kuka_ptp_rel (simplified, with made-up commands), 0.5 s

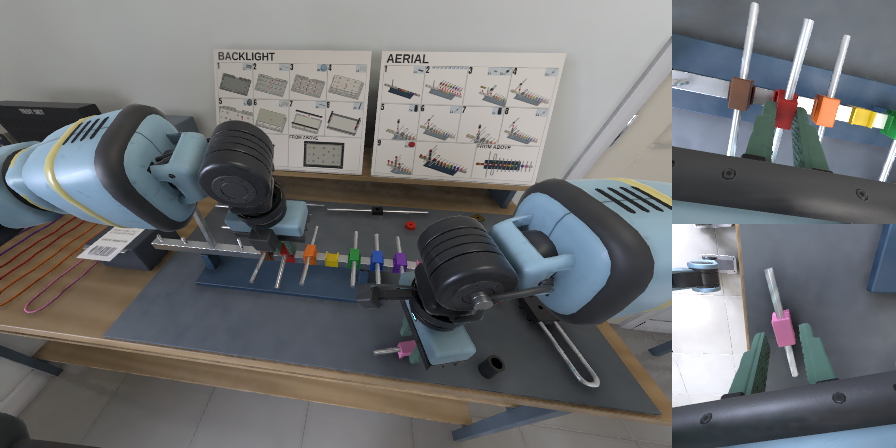R joints 133 32 -104 129 -85 78 -8, 363 -100 46, 1 0 -100, 97 24 1, 30. L joints 128 38 -88 119 82 -89 -101, 487 133 115, 29 -2 -96, -3 -100 1, 17. Torso joints 372. Base. Camera 210 8 431, 74 7 -67, 10 -99 0

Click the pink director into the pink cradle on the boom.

R: PTP_REL {A1 -1.51, A2 0.00, A3 -1.03, A4 -0.29, A5 -1.82, A6 -0.92, A7 0.19}
R: GRIP(0.0)
L: PTP_REL {A1 -1.33, A2 -3.51, A3 -0.21, A4 -12.38, A5 10.80, A6 -2.67, A7 -8.66}
L: GRIP(0.0)
SET_torso({t1 2.3})
